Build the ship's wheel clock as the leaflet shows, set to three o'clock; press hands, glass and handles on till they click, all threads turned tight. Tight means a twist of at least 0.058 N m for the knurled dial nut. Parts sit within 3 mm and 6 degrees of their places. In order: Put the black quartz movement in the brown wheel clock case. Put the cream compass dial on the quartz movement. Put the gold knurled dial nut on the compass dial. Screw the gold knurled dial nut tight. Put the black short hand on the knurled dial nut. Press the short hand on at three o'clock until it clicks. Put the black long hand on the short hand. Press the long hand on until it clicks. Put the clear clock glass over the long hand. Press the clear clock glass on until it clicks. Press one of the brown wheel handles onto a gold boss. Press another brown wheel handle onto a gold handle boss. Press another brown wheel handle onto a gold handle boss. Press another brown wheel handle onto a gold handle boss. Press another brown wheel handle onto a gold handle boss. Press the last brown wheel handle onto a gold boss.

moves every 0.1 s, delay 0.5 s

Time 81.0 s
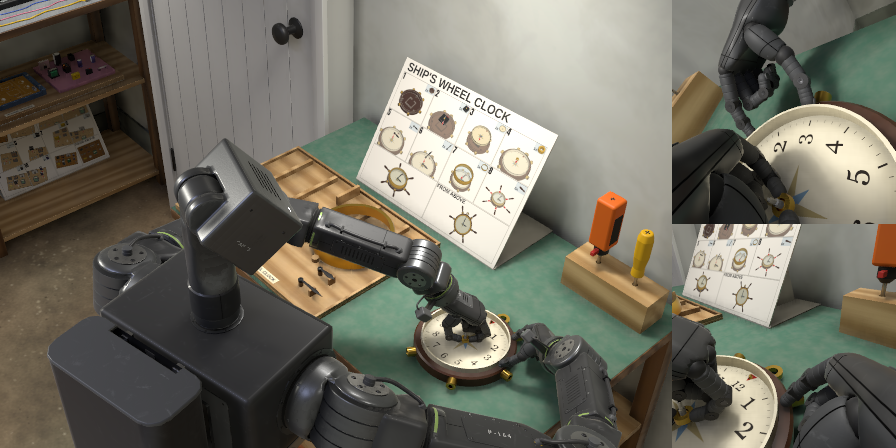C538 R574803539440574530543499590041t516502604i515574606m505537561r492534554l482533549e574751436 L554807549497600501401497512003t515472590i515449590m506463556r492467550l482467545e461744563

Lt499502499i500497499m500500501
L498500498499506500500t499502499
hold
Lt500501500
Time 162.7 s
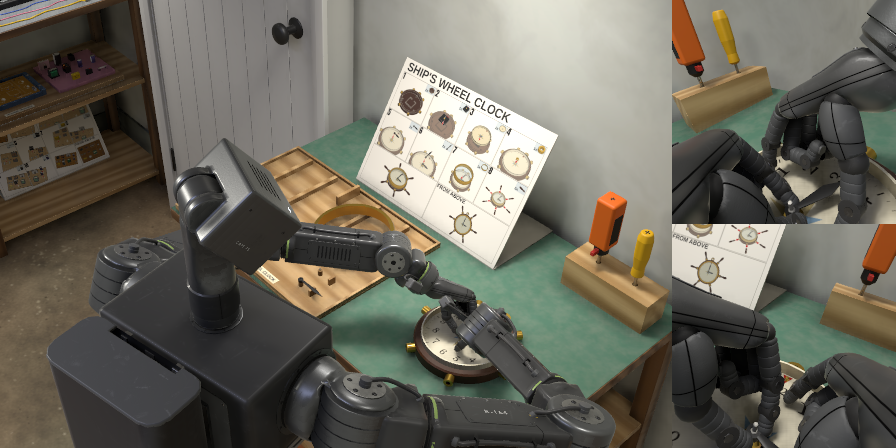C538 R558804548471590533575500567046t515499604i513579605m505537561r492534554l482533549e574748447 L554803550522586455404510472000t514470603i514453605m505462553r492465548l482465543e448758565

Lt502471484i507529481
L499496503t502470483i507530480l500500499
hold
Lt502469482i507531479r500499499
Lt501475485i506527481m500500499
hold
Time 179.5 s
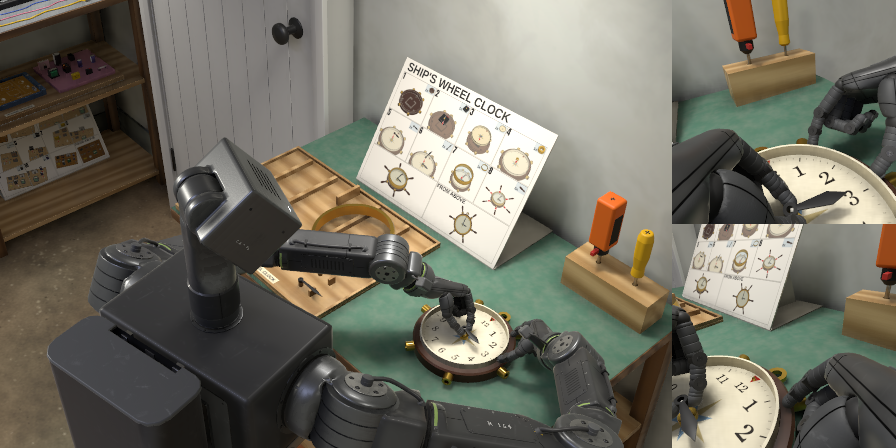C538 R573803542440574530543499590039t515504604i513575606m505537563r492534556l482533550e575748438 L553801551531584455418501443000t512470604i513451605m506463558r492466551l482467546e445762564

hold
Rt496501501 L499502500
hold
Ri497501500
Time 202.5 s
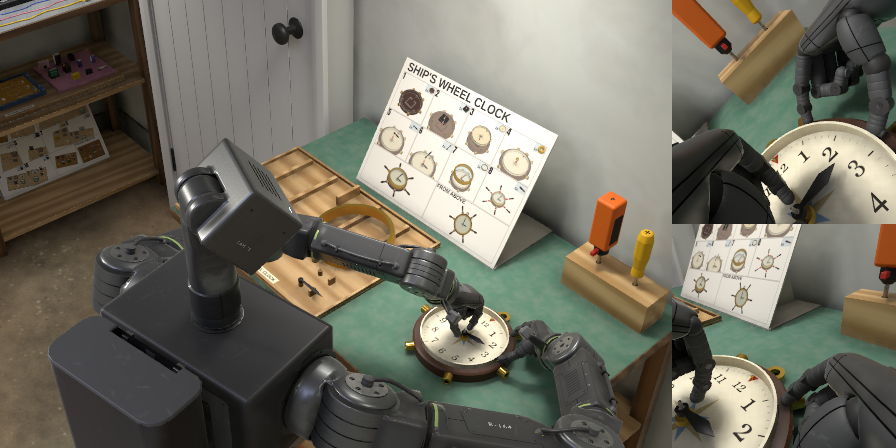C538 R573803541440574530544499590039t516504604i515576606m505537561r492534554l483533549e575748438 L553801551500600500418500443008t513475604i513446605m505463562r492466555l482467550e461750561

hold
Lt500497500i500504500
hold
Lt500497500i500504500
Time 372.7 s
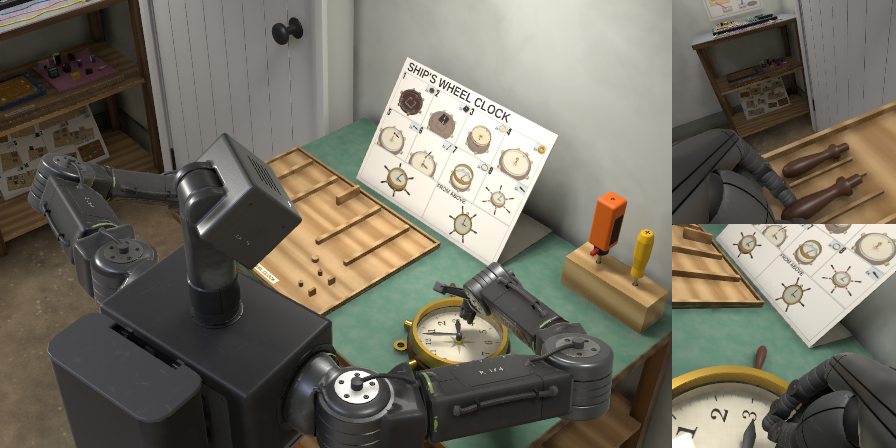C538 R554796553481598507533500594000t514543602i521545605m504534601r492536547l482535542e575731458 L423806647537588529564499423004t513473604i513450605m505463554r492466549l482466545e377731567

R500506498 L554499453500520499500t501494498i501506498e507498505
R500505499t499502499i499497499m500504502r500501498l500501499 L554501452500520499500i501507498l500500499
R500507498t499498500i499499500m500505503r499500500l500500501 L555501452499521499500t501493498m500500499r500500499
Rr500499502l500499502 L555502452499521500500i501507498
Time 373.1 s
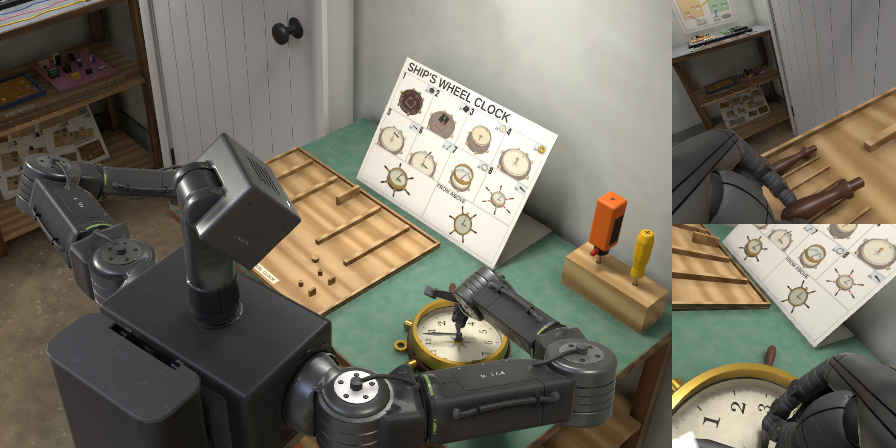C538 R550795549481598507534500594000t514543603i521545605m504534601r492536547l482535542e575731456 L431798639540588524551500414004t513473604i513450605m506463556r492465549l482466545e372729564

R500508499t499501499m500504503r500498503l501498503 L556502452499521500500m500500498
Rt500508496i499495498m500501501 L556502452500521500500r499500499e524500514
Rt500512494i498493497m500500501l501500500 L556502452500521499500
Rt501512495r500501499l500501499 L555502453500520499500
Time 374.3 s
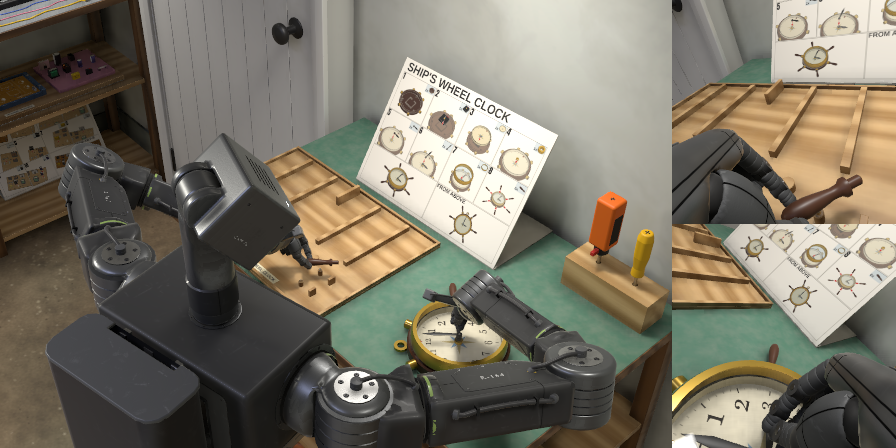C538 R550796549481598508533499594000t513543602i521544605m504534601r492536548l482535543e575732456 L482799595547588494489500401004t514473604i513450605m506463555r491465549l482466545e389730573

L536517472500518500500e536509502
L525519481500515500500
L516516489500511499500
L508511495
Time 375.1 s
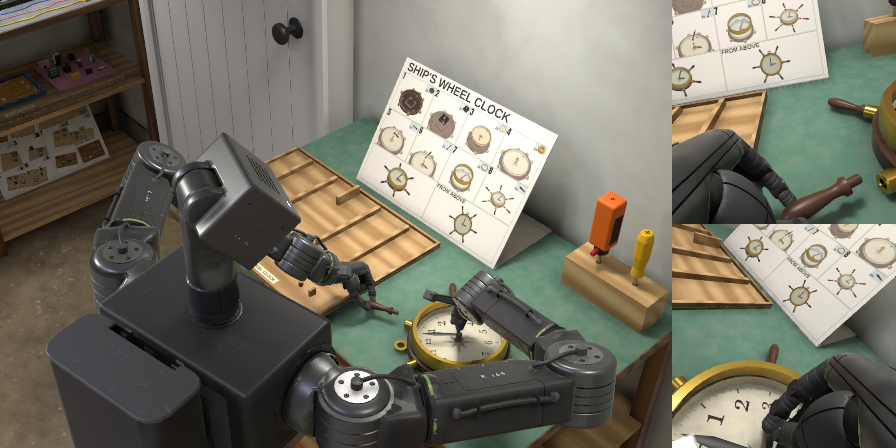C538 R550796549480598508533499594000t513544602i521544604m504535601r492536547l482535543e575731456 L511805572541588476450500413004t514473604i513450605m506463554r491465548l482465544e415733578

Lm500500502
hold
L503500499500503501500
L505501498501505501500
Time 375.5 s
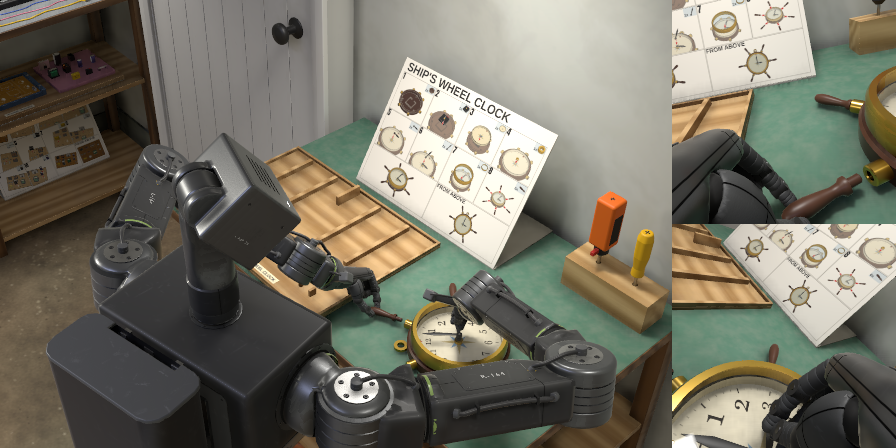C538 R550796549480598508533499594000t513544602i521544604m504535601r492536547l482535543e575731456 L512807571540588475447500415004t514473604i513450606m506463555r491465549l482466544e416735578

L506501497501505501500
L505501497
L504500498
L503500498
L503499498
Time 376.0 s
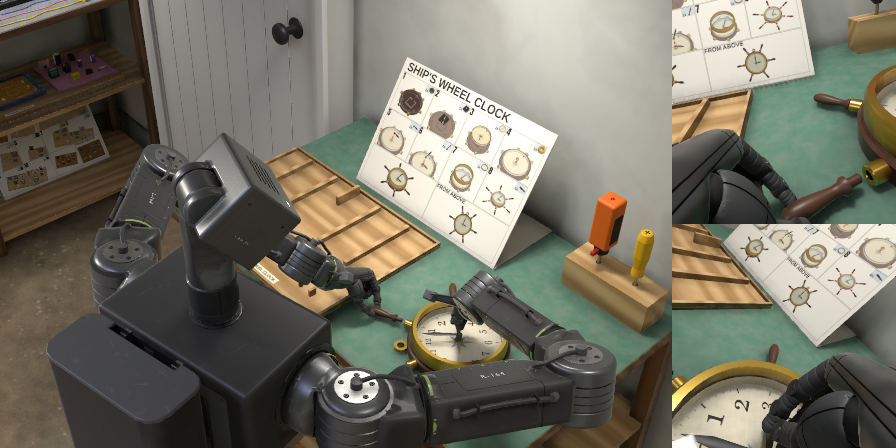C538 R550796549481598508533499594000t513544602i521544604m504535601r492536547l482535543e575731456 L512807571540588474445500416004t515473604i514450605m506463557r491465550l482466546e417735578

hold
L502499499
L502500499
L502501499
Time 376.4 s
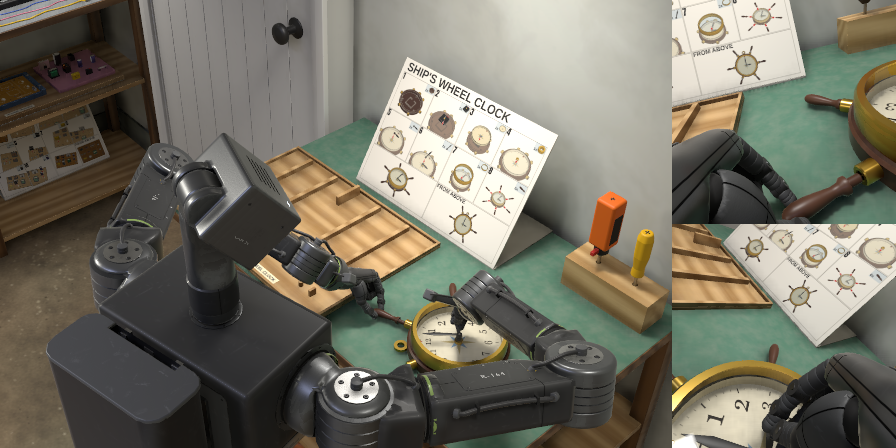C538 R550796549480598508533499594000t513544602i521544604m504535601r492536547l482535543e575731456 L514807570538589473442500418004t515473604i514450605m506463557r491465550l482466546e419734578

L502501498
hold
hold
hold
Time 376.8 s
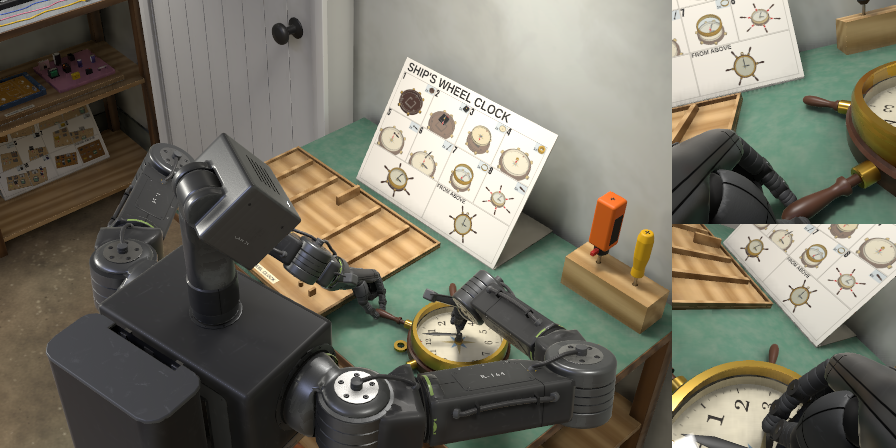C538 R550796549480598508533499594000t513544602i521544604m504535601r492536547l482535543e575731456 L515807570538589473442500418004t515473604i514450605m506463557r491465550l482466546e419734578

L502499497500497500500t501494499i501507498r500501501
L503499495499494499500t502487496i502513495r500501500
L505499493499494499500t503478492i504521490m500500499r500500499l501500499
L507499493t504472487i505527485m500500498r500499498l501499498
L508499492500498500500
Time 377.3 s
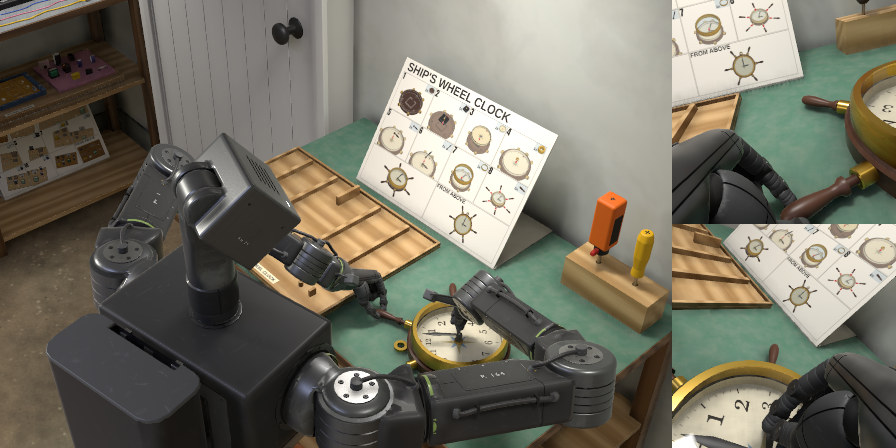C538 R550796549481598508533499594000t513544602i521544604m504535601r492536547l482535543e575731456 L515807570538589473443500418004t514473604i514450605m506463557r491465550l482466546e420734578

L508499493m500500498r500499498
L508499492m500500498r500499498l500500499
L508499492m500499498
L508500493
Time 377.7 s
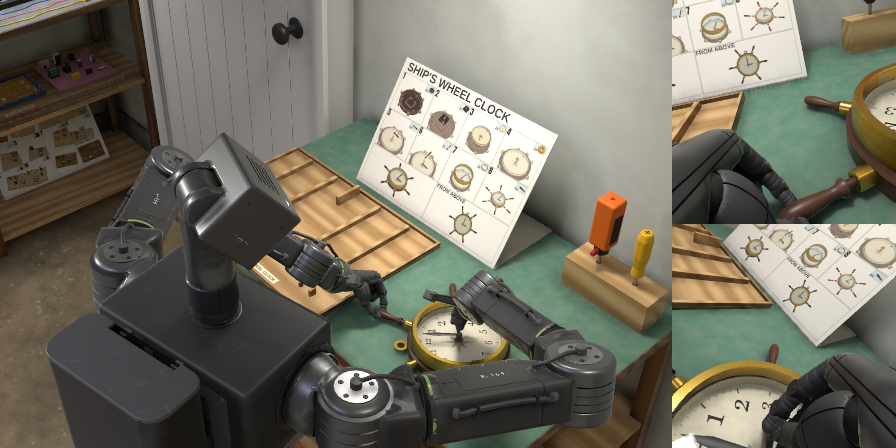C538 R550796549481598508533499594000t513544602i521544604m504535601r492536547l482535543e575731456 L515807569540588475446500416003t514473604i513451605m506463557r491465550l482466546e420736578

L507501493
L505500494
hold
hold
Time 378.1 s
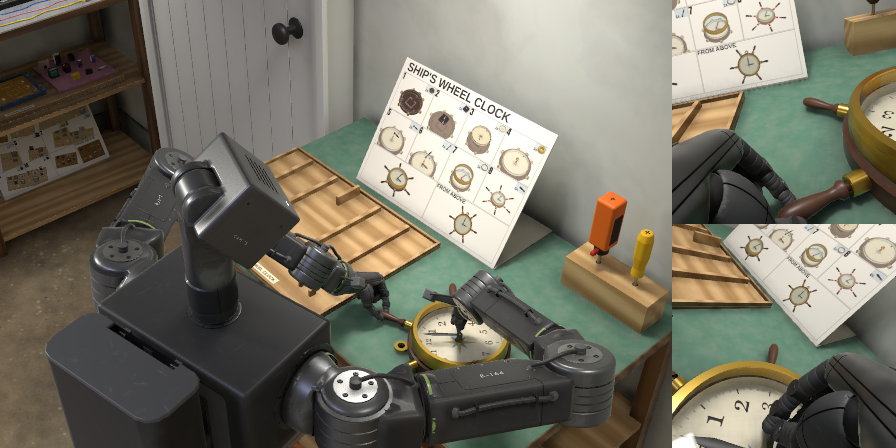C538 R550796549481598508534499594000t513544602i520543604m504535601r492536547l482535543e575731456 L517807568540588476448500415002t512472604i513451605m506463554r491464548l482465544e422736578

Lt507474488i505526486l500499499
hold
hold
R498505498 L501499500t507478491i504522490e502498500
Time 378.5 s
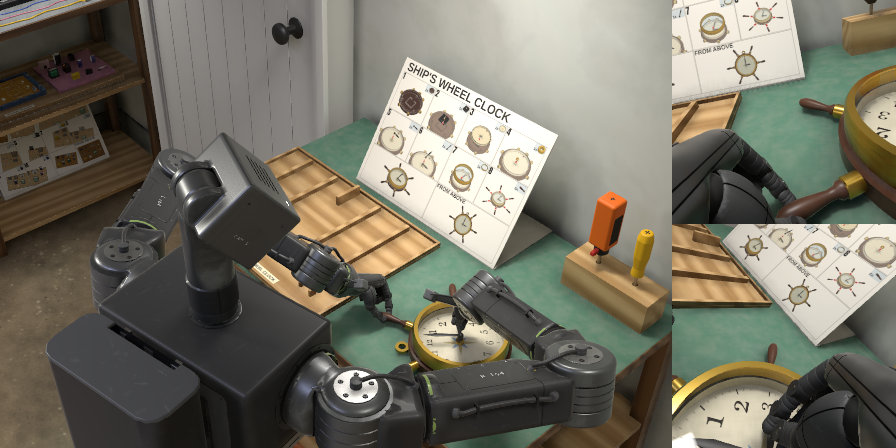C538 R550796549481598508534499594000t513544602i520543604m504534601r492536547l482535543e575731456 L518807567540588476448500414002t512471604i513451605m506462553r491464547l482465543e423737578

R498502498 L499499504t507482493i504519492e498495501
L502499509501503501500t506484494i503517493
R499502498 L507499513503506504500t505486495i502515494
R500502499 L515499518506509508500t504486495i502513495
L523498523508512510500t505486496i502511496
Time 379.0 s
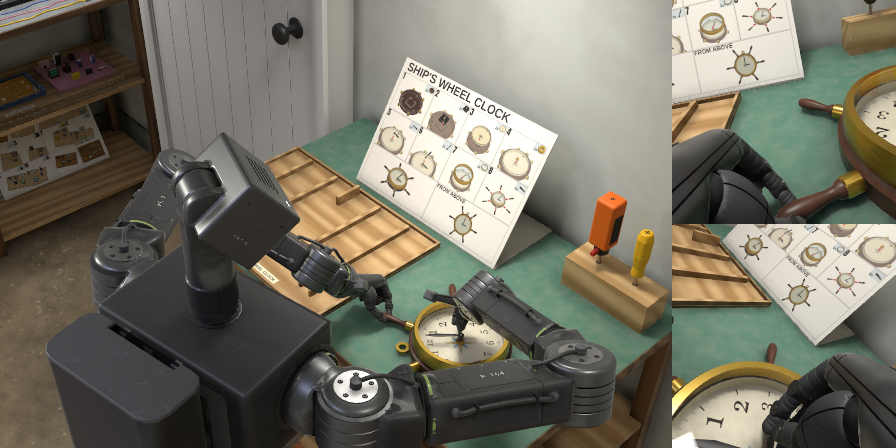C538 R550796549481598508534499594000t513544602i520543604m504534600r492536547l482535543e575731456 L518807566540588476448500414002t512471604i513451605m506462553r491464547l482465542e423737578

R501502499 L528498525510514512500
R501502499 L532498525511516512500t505483494i502513495
R501502499 L534497523512516512500e547481488
R501502499 L536497521513516511500t506483494e547490486
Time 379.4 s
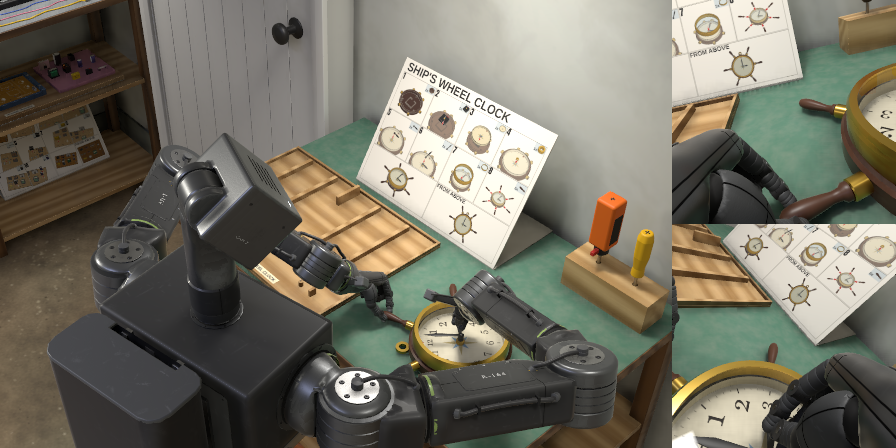C538 R550796549481598507534499594000t513544602i520544605m504534601r492536547l482535543e575731456 L519807569537590475445500417004t514473604i513452605m506462553r491464547l482465542e424735578

R501502499t500501500i498497499m501503503r500501498l500501499 L537497518513516511500t506483494e545497483
Rt500497501i499499500m501505504r500500499l501500500 L538497515513515510500e544504481
R501503499t499497501i500499500r500499502l501499502 L539498512514515509500e541512480
Rt499498500m500505503r500499503 L540498508514516509500e539518478
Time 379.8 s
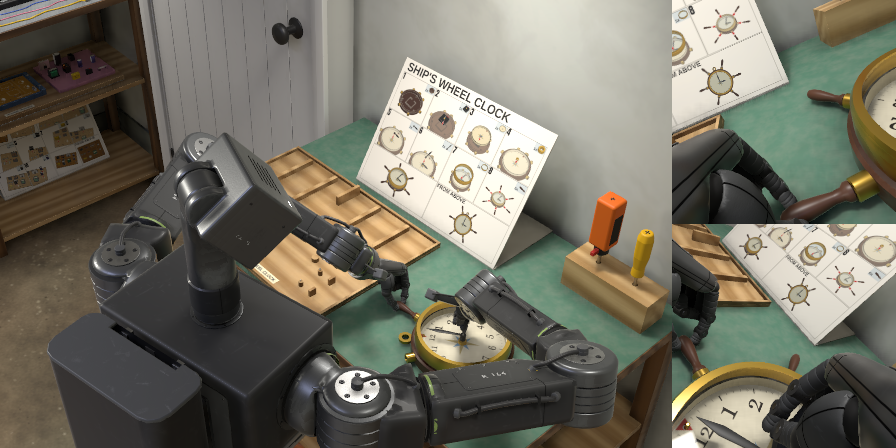C538 R551796549481598507534500594000t513544602i521545605m504535601r492536547l482535543e575731456 L526807576522595480433500426004t513474604i513452605m506462553r491464547l482465542e435728577

R501503499t498498500r500499503l500499503 L540499505515516508500t508482494e538522476
Ri500499500 L539499502515516508500
R500503499t498498500r500500501 L534500500513513506500
Rr500500501 L527500499511510504500t507486496i501509497
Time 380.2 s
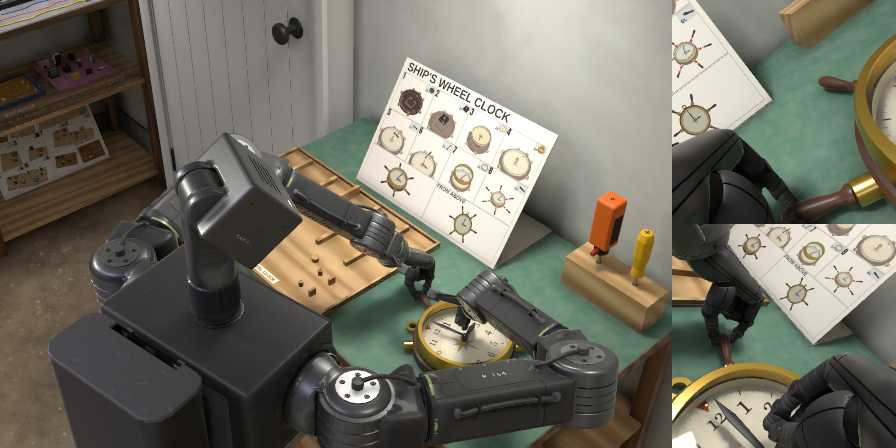C538 R551796549481598507534499594000t514543603i520546606m504534601r492536546l482535542e575730455 L537807583507599490421499439004t512474604i513452605m506462553r491464547l482465542e449725572

L517499499507506502500t503495499i501503499
Rt498498500 L509498499t501500500i500499500
R498503500 L503498500502501500500t501500500i500498500
L500499500t501500499i499497500
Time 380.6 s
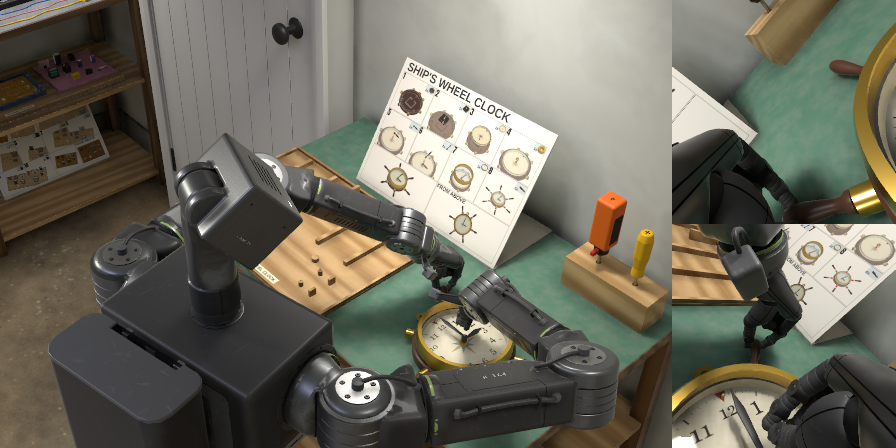C538 R552796549481598508534499594000t514542602i521546606m504534601r492535550l482534545e576730455 L549807585497600505411500454004t511475604i514453605m506462553r491464547l482465542e460730565

Rm500506504 Lt501500499i499496500
Lt501502499i499493500m500500501r500501501l500501501
Ri500501500 Lt502501500i499493501m500499503r500500503l501502502
Rt497498500 Lt503500500i500494501m500500504r500502505l500501503
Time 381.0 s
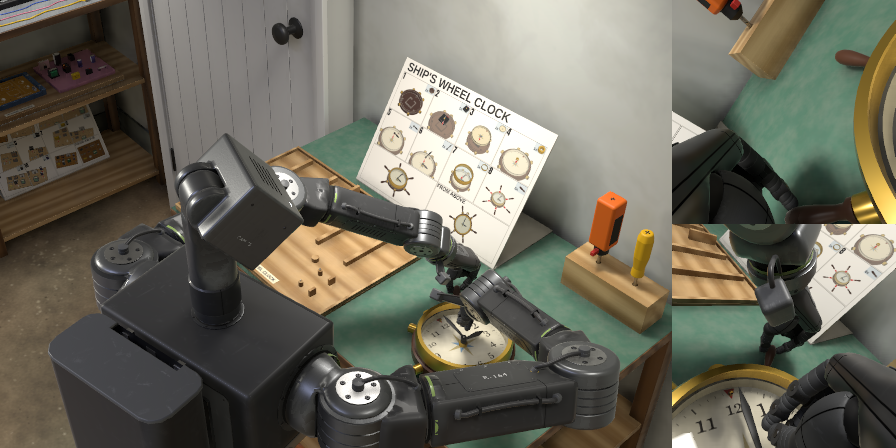C538 R553796549481598508534499594000t514542602i521545606m504534601r492535551l482534546e576730455 L555806585495599512408500460008t510478605i514453604m506462553r491464547l482465542e467733560

Lm499501507r500501503l501502504
Lt503498500r500502503l500501504
L497499499t503498500m500500502r500501503
Lm500500502l500500502
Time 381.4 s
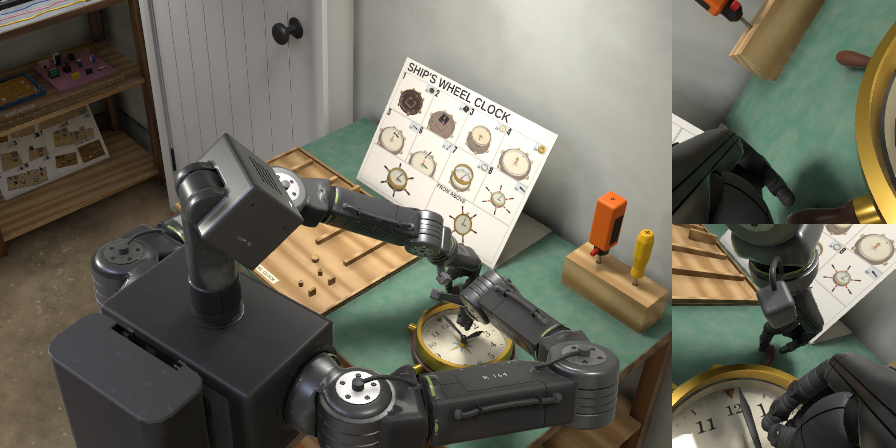C538 R553796549481598507534499594000t514541602i521545606m504534601r492535551l482534546e576730455 L555806585495599513408500460013t510481604i513448604m506462553r491464547l481465543e468734559

Lt503497500
Lr500500502l501500501
Ri501501501 Lt502498499m500500501l501500501
Rt497497501 Lt502498499
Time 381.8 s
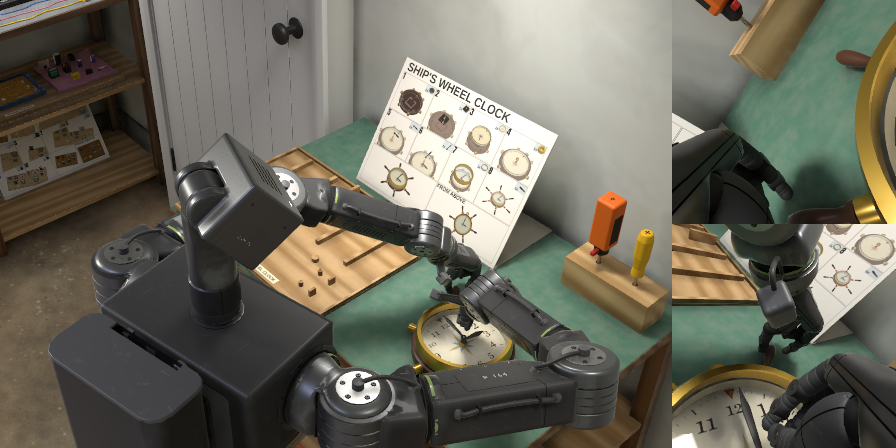C538 R552796549481598507534499594000t514541601i521545605m504534601r492535551l482534546e576730455 L555806585495599513408500460016t512482605i513442605m505463560r492466552l482467548e468734559

hold
Rt497497500
L498498500t501498500
L498494500
L496487501500498500500
L493478502500495500500t501498500e493488507
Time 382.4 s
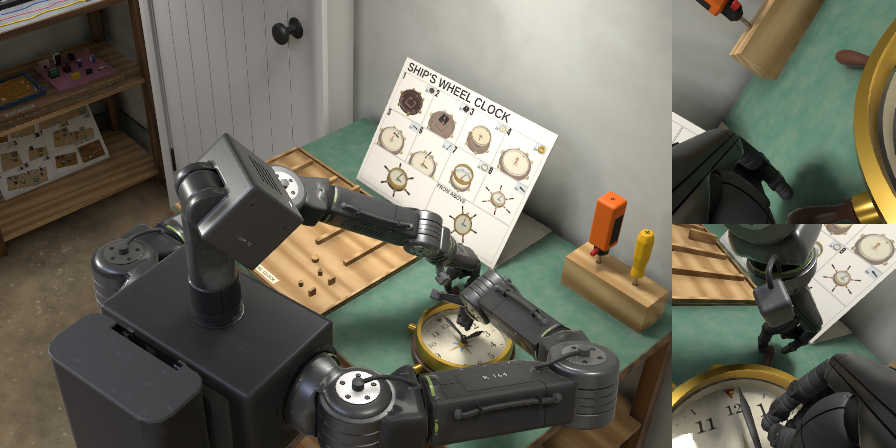C538 R553796549481598507534499594000t514541601i521545606m504534601r492535551l482534546e576730455 L555806585495599513408500460015t513481604i513442605m505463562r492467556l482467550e467733560

L486469506500490500500t500497499i500504499r500500499e487482512
L477464512499484499500t500492499i501509498m500500499r500500498l500500499
L465467519499480497500t499500500i499500500m500500501r500499500l500500501
Rt497498501 L453477525498478494500t499498500i500502500m500501500l500499500
L444487530497477492500t499504501i499495501m500500501r500500501l500500501
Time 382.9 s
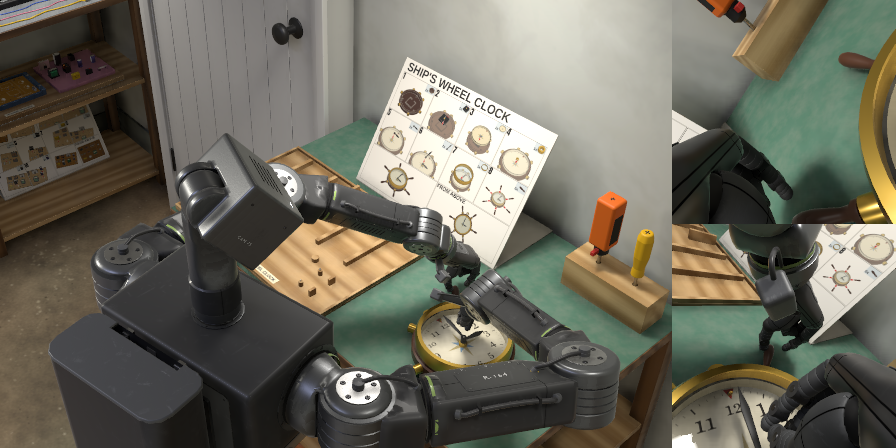C538 R553796549481598508534499594000t514540601i521545606m504534601r492535551l482534546e576730455 L555804585495599513409500459014t514479604i513442605m505463562r492467556l482467550e467732560

L438495532497477491500e446489526
L435499533496477490500
L434501533496477490500
L433501534496477490500
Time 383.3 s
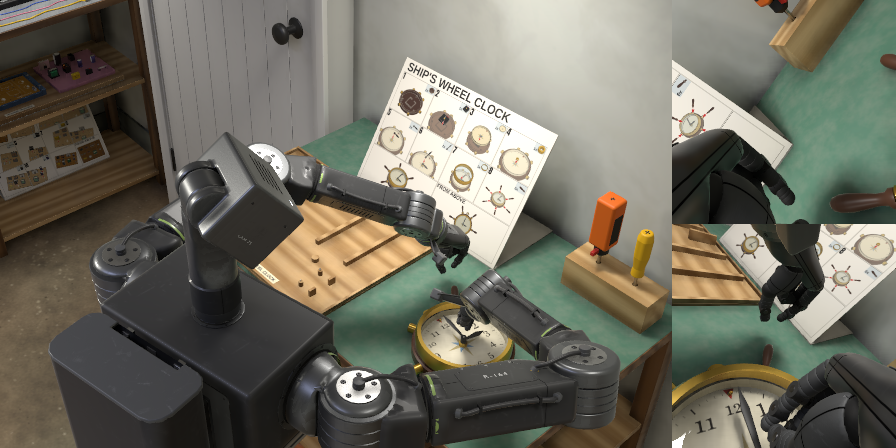C538 R553796549481598508534499594000t514540601i521545606m504534601r492535551l482534546e576730455 L548794589494599511416502445008t514475604i513446605m505463562r492466555l482467550e461725565

L433502534497477490500e442505513
L433502534497477490500e443505509
L433503533497477489500e443504505
L433503533497477489500
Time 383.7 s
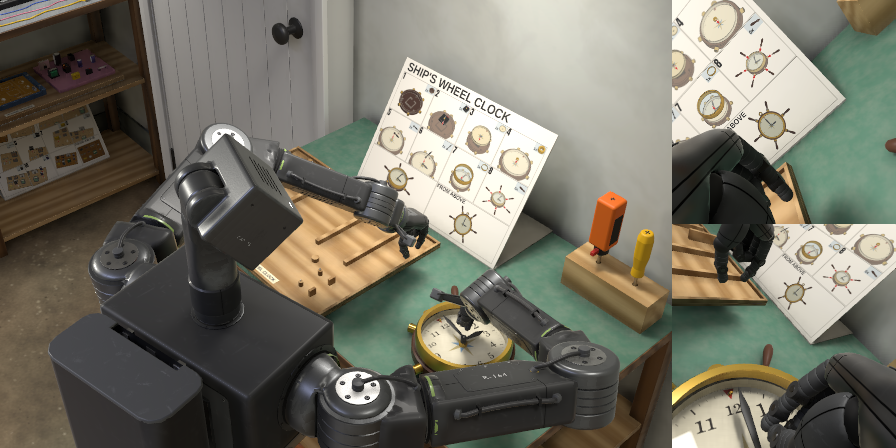C538 R553796549481598508534499594000t514540601i521545606m504534601r492535551l482534546e576731455 L530792599502600508433507426012t513478604i513443605m505463563r492466556l482467550e445721574

L434502533497477489500
L435502533496477490500
L435502533496477490500e452507494
L434502533497477490500e454505491
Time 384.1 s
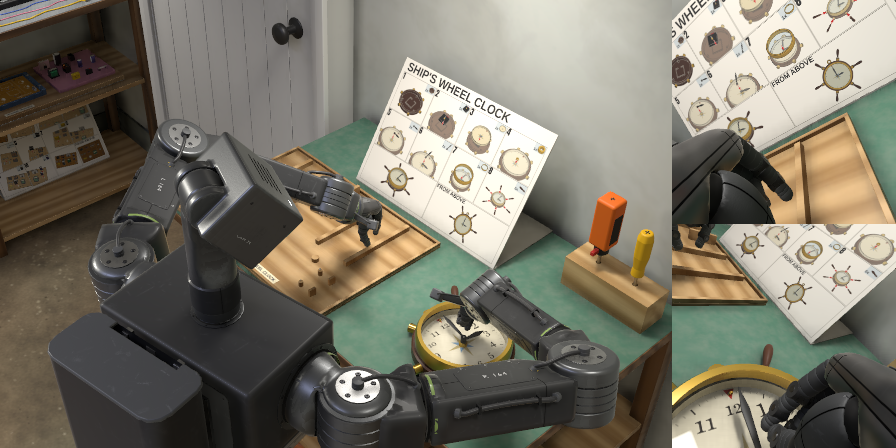C538 R553796549481598507534499594000t514540601i521545606m504534601r492535551l482534546e576730455 L509793609512599506454511412013t513478605i513443605m505463563r492466556l482467550e425722578

L434502532497477490500e458503490
L435502532497478490500
L435502532497478490500
L435502532497477490500
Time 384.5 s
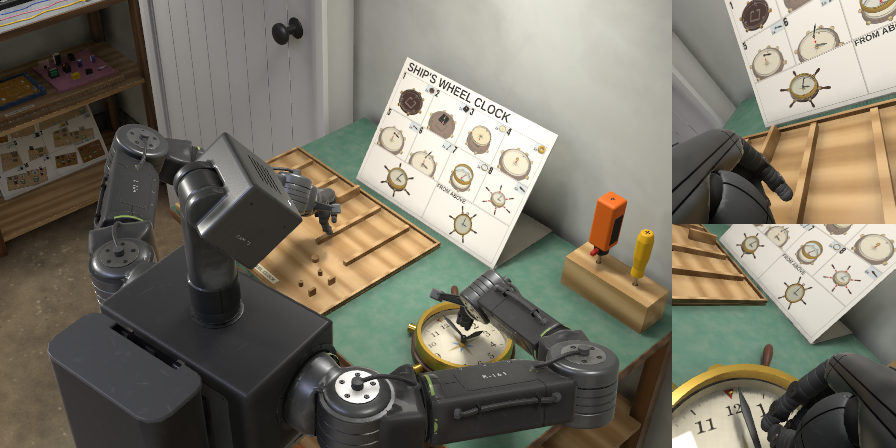C538 R553796549481598507534499594000t514540601i521545606m504534601r492535551l482534546e576730455 L489793620522597507478512403013t513478605i513443605m505463563r492466556l482467550e408724578

L435501532497477489500
L435502532498477490500
L436503531498477490500
L438504531498477492500e484500492
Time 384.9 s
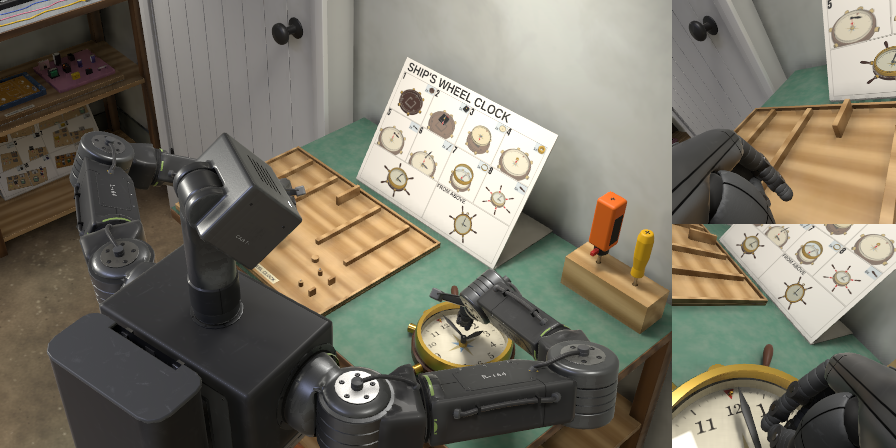C538 R553796549481598507534499594000t514540601i521545606m504534601r492535551l482534546e576730455 L469794630531595510504509401013t513478605i513443605m505463563r492466556l482467550e393726575

L441507529499478493500
L444510528499478496500
L448512526500479498500
L455512522500481500500
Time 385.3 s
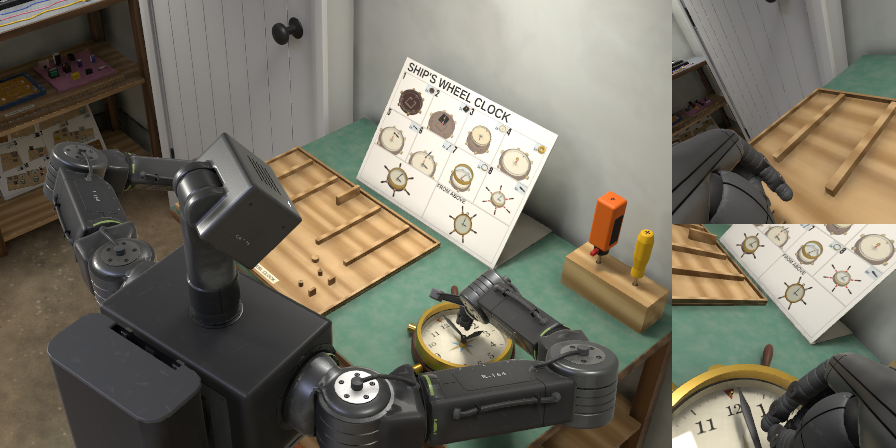C538 R552796549481598507534499594000t514540601i521545606m504534601r492535551l482534546e576730455 L449795640539591516529504404013t513478605i513443605m505463563r492466556l482467550e382728570

L466510516501485500500
L477507510501490500500
L488504505
hold
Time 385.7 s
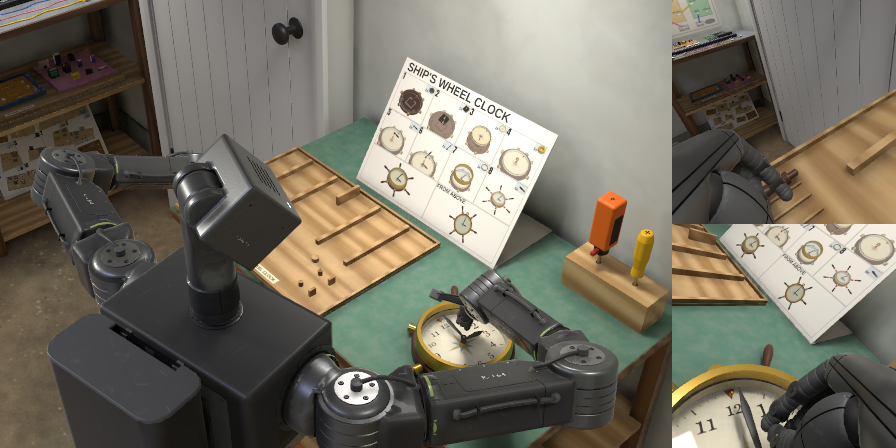C538 R552796549481598507534500594000t514540601i521545606m504534601r492535551l482534546e576731455 L431797650541588523551500414013t513478605i513443605m505463563r492466556l482467550e378728568

L499499500500499501500
L500499499
hold
hold
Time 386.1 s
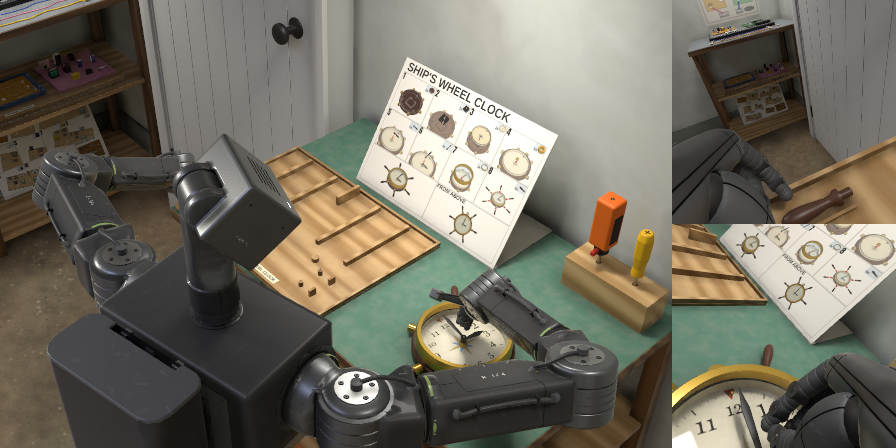C538 R552796549481598507534500594000t514540601i521545606m504534601r492535551l482534546e576731455 L420800655537588530564499423013t513478605i513443605m505463563r492466556l482467550e378730568

L499505501
L497510503
L497513504
L497513503
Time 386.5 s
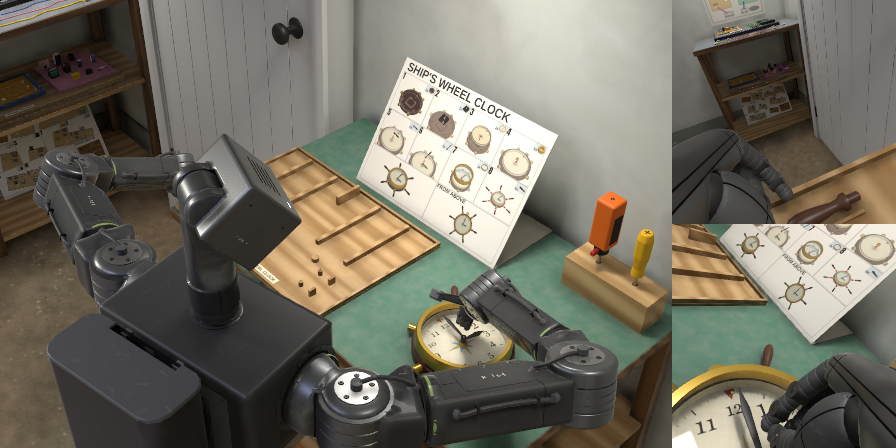C538 R552796549481598507534500594000t514540601i521545606m504534601r492535551l482534546e576731455 L419800656536588530565500424013t513478605i513443605m505463563r492466556l482467550e379730568

Rt496497500 L498512502
L499510500
L500507499
L500503499
hold
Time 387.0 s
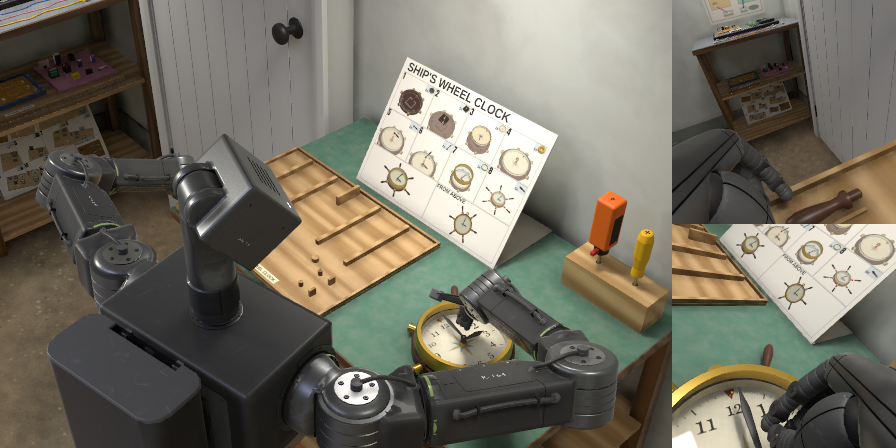C538 R552796549481598507534500594000t514540601i521545606m504534601r492535551l482534546e576731455 L419803656536588530565500424013t513478605i513443605m505463563r492466556l482467550e380731569

Lt500499500i500503500
Li500505500
Rm500506503
Li500505500
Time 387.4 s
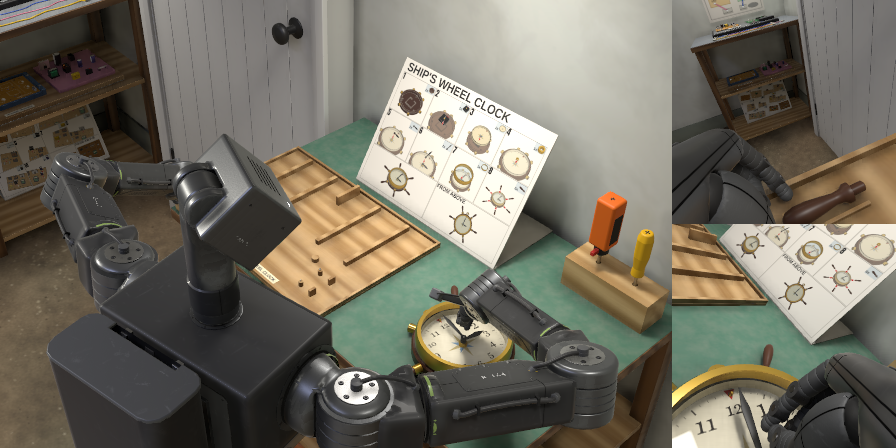C538 R552796549481598507534500594000t514540601i521545606m504534601r492535551l482534546e576731455 L418806657536588530564500424013t513478605i513443605m505463563r492466556l482467550e381732570

Li500505500
Lt499499500i500503500
Lt500494499i501504499m500500499r500500499l500500499
Li501504498m500500497r500500497l500500498
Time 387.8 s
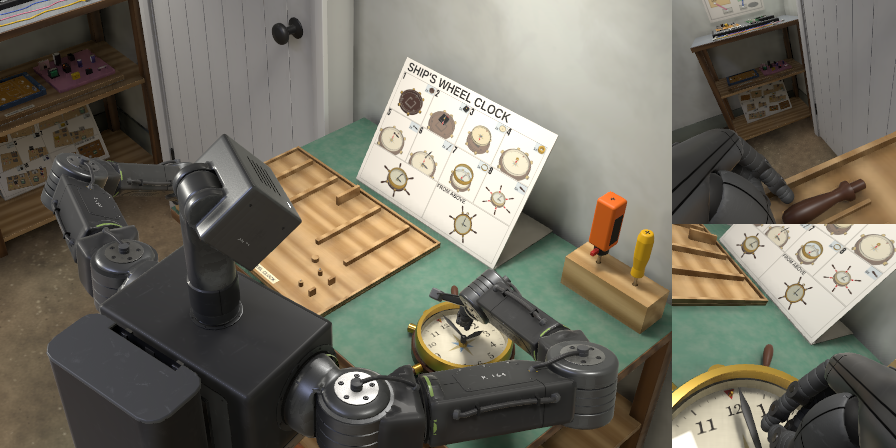C538 R552796549481598507534500594000t514540600i521545606m504534601r492535551l482534546e576731455 L418807657536588530565500424011t513478605i513446605m505463563r492466556l482467550e381733570

L499500499t500491498i501506498
L497500497i501506498m500500497l501500498
L494500495m500500497r500500498l501499498
L491500493i501506498r500500498
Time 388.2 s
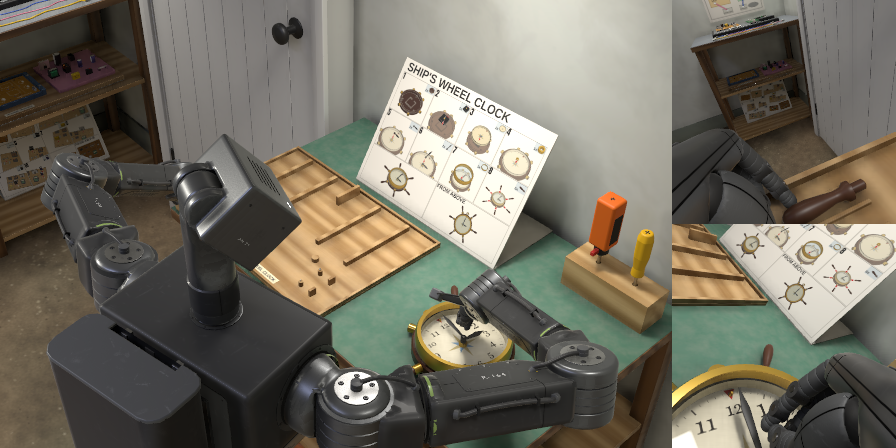C538 R552796549481598507534500594000t514540600i521545606m504534601r492535551l482534546e576731455 L418807657536588530565500424009t513478605i513450606m505463563r492466556l482467550e381733570

L491500492t499495499i501505499l500500499
L493501493t499498500i500502500m500500501r500500501l500501500
L495502496t500501500i500499500l500501501
Ri500501500 L498503498t501501500
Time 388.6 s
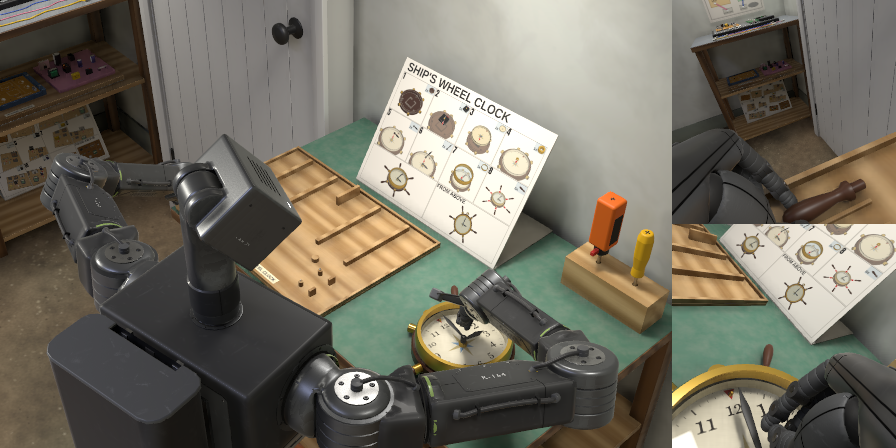C538 R552796549481598507534500594000t514540600i521545606m504534601r492535551l482534546e576731455 L418807657536588530565500424005t514475604i514452605m505463559r492466553l482467548e381733569

L499504499t500502500i500498500
Lt499503500i499497500
Lt499503500
Lt497499500i499500500m500500504r500500503l500500502
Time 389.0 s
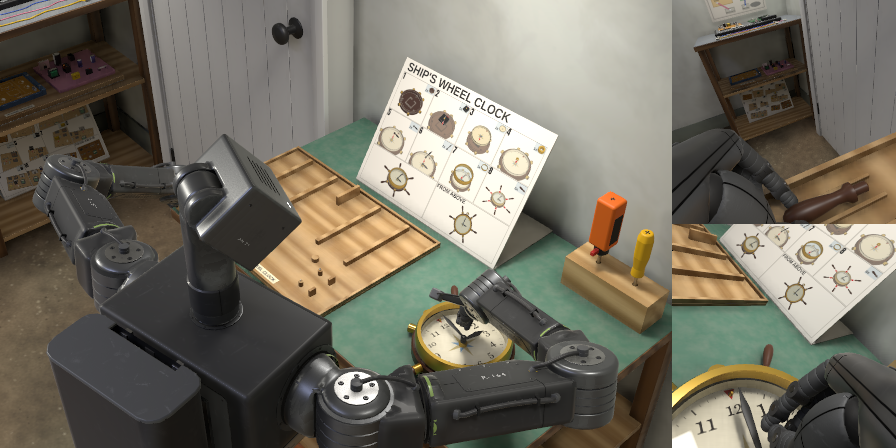C538 R552796549481598507534500594000t514540600i521545606m504534601r492535551l482534546e576731455 L416807655536588530565500424006t514475604i514451605m505463558r492466552l482467547e378732568

L500503499t498494499i500504499m500500502r500500501l500499501
Lt498493499i500506499m500500498r500499498l500499499
Lm500500497r500500497
Lm500500497l501500498
